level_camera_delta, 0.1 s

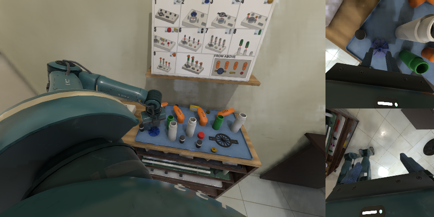R 427 277 -194, 0 100 0, 65 0 -76, 110. L -50 473 399, -7 98 19, 94 0 34, 36. Base. Head 49 41. Camera 534, 0 66 75, 100 0 0

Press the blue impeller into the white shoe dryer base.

R500500500 L502507500500500500500 B500500500 E499500
